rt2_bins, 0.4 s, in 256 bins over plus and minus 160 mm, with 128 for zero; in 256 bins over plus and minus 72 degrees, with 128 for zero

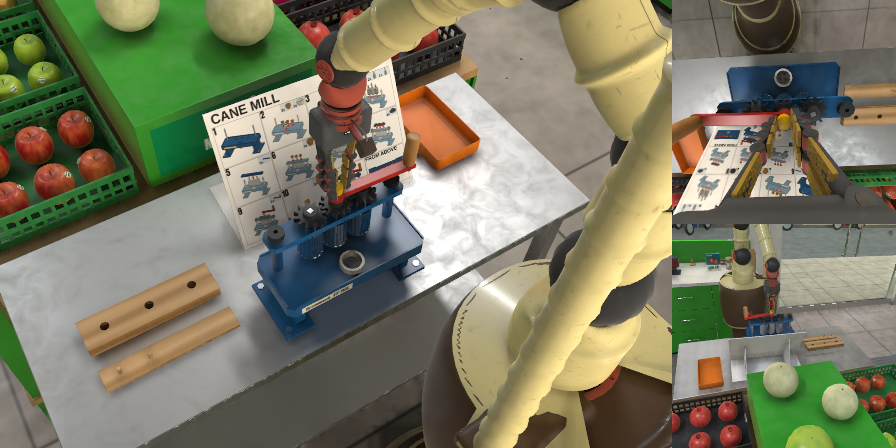R 483 96 275, 0 0 -100, 4 100 0, 22. Base. Camera -172 575 1233, 48 -36 -80, -56 -83 3

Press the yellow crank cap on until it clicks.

0 128 128 125 128 128 128 254 128 128 128
